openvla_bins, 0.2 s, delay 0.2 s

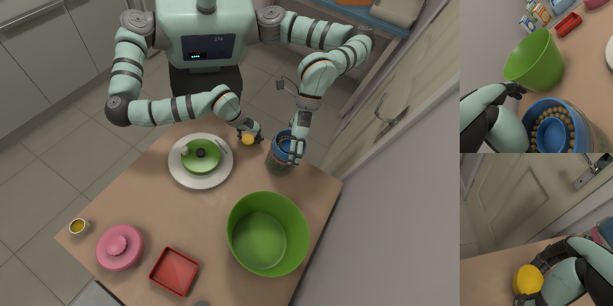R 62 -51 817, -8 50 86, 99 15 1, 39, tips 13 14 104, 18 65 105, 3 66 105. L 171 -26 675, -8 49 87, 12 -86 50, 81, tips 12 31 89, 18 -110 90, 3 -110 91. Base. Camera 687, 8 -51 -86

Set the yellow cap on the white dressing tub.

125 116 101 126 140 148 76 128 128 128 128 128 128 128 128 128 129 120 115 125 134 138 255 128 128 128 128 128 128 128 128 128 128 128 128
